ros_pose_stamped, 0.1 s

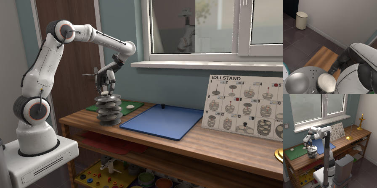R 538 32 1000, -21 -4 -98, -15 99 0, 29, tips 21 32 176, 21 101 178, 9 63 95, -14 59 84, -31 58 76. Base. Camera -398 -873 1312, 80 55 -25, 55 -83 -6
pose: {position: {x: 0.5376, y: 0.0316, z: 1.0004}, orientation: {x: 0.073, y: -0.991, z: 0.010, w: 0.108}}
gripper: {position: 0.0286}
thumb: {thumb_x: 0.0213, thumb_y: 0.0318, thumb_z: 0.1760}
index: {index_x: 0.0211, index_y: 0.1009, index_z: 0.1779}
middle: {middle_x: 0.0090, middle_y: 0.0626, middle_z: 0.0946}
ring: {ring_x: -0.0143, ring_y: 0.0590, ring_z: 0.0843}
little: {little_x: -0.0309, little_y: 0.0578, little_z: 0.0761}
base: {forward: 0.0000, left: 0.0000, turn_left: 0.000}

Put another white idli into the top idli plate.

pose: {position: {x: 0.5377, y: 0.0310, z: 0.9998}, orientation: {x: 0.072, y: -0.992, z: 0.010, w: 0.107}}
gripper: {position: 0.0259}
thumb: {thumb_x: 0.0213, thumb_y: 0.0328, thumb_z: 0.1760}
index: {index_x: 0.0211, index_y: 0.0999, index_z: 0.1779}
middle: {middle_x: 0.0091, middle_y: 0.0626, middle_z: 0.0945}
ring: {ring_x: -0.0143, ring_y: 0.0590, ring_z: 0.0833}
little: {little_x: -0.0303, little_y: 0.0577, little_z: 0.0759}
base: {forward: 0.0000, left: 0.0001, turn_left: 0.000}
